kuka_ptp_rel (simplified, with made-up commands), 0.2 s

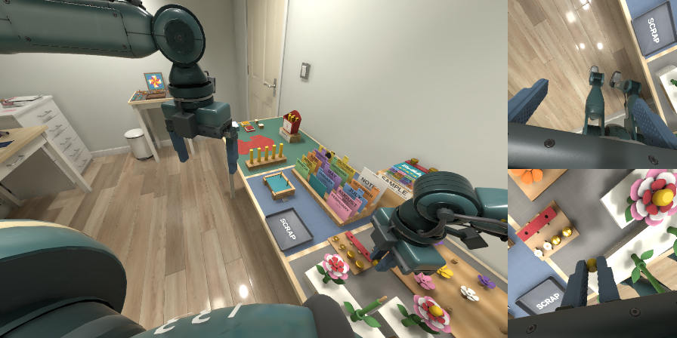R joints 98 50 -104 124 -90 81 -34, 364 -177 155, 0 -1 -100, -95 -31 1, 13. L joints -29 130 51 119 127 -85 54, 353 222 341, 0 0 -100, 0 -100 0, 110. Torso joints 430. Base. Camera 110 29 550, 74 27 -62, 34 -94 0

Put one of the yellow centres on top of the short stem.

R: PTP_REL {A1 0.58, A2 -6.14, A3 2.06, A4 1.60, A5 1.73, A6 0.71, A7 0.52}
R: GRIP(0.3)
L: PTP_REL {A1 0.04, A2 0.00, A3 0.03, A4 -0.05, A5 0.05, A6 -0.07, A7 -0.03}
